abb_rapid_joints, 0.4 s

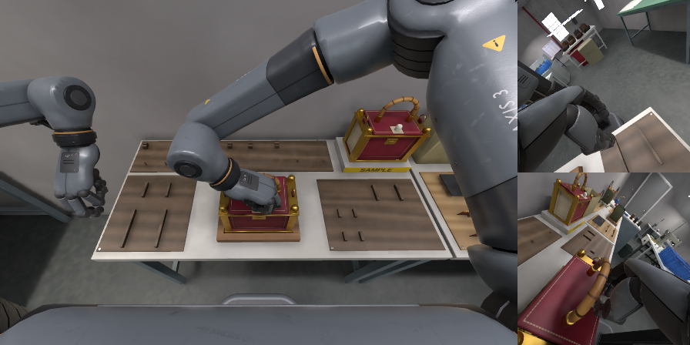R joints 113 21 -109 97 -67 91 0, 357 2 941, 0 0 -100, -9 -100 0, 23, tips 17 27 124, 25 67 125, 6 66 125, -13 40 67. L joints 83 97 -102 105 -67 101 19, 352 370 971, 0 0 -100, 100 1 0, 32, tips 17 -23 123, 26 -71 125, 6 -71 125, -13 -41 66. Torso joints 660. Base. Head 0 55. Camera 122 0 1404, 57 0 -82, 0 -100 0
T_ROB_R: MoveAbsJ [112.6,21.2,-109.2,97.4,-66.9,91.1,0.0], vmax, fine, tool0;
T_ROB_R: g_MoveTo 22.6;
T_ROB_R: Set_thumb [16.7,27.4,123.7];
T_ROB_R: Set_index [25.3,66.6,124.6];
T_ROB_R: Set_middle [5.6,66.4,124.6];
T_ROB_R: Set_ring [-13.1,40.1,66.6];
T_ROB_L: MoveAbsJ [83.1,97.4,-101.8,105.0,-67.2,100.7,18.9], vmax, fine, tool0;
T_ROB_L: g_MoveTo 31.6;
T_ROB_L: Set_thumb [16.7,-22.9,123.2];
T_ROB_L: Set_index [25.7,-70.9,124.7];
T_ROB_L: Set_middle [5.6,-71.1,124.6];
T_ROB_L: Set_ring [-13.1,-40.6,66.1];
Set_torso [660.5];
Set_base [0.0,0.0,0.0];
Set_head [0.0,55.0];

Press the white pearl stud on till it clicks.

T_ROB_R: MoveAbsJ [111.9,20.4,-109.5,96.7,-67.3,90.6,0.2], vmax, fine, tool0;
T_ROB_R: Set_thumb [16.8,27.5,123.6];
T_ROB_R: Set_index [25.2,66.7,124.5];
T_ROB_R: Set_middle [5.6,66.1,124.7];
T_ROB_R: Set_ring [-13.2,40.0,66.2];
T_ROB_L: g_MoveTo 31.4;
T_ROB_L: Set_thumb [16.8,-22.7,123.2];
T_ROB_L: Set_index [25.5,-70.5,124.7];
T_ROB_L: Set_middle [5.6,-70.6,124.5];
T_ROB_L: Set_ring [-13.2,-40.6,66.0];
Set_head [0.1,55.0];
